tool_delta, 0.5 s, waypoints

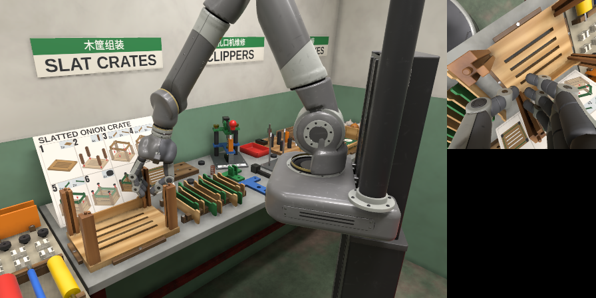R -231 445 868, -28 96 -2, -96 -28 -9, 10, tips 0 -17 175, 30 16 177, 0 16 177, -30 16 178. Base. Camera 570, 0 34 94, 100 0 0

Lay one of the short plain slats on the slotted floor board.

R435388472489522435502t500498501i500501500m500500500r500501500 B500500500
